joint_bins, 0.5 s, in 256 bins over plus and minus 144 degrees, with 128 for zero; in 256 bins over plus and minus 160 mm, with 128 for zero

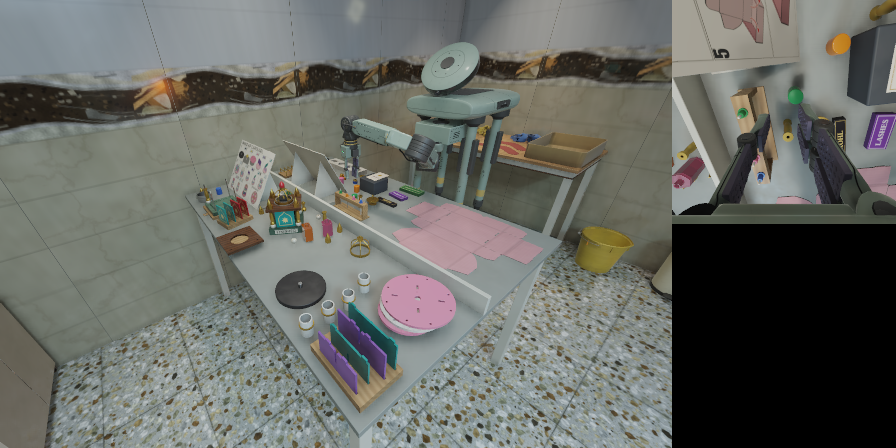R joints -35 113 71 114 62 97 12, 575 -193 157, 1 0 -100, -99 13 -1, 34. Torso joints 574. Base. Camera 1433 839 663, -51 -70 -51, -79 61 -4

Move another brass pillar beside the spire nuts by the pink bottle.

142 128 126 134 127 127 97 71 130 128 128 128
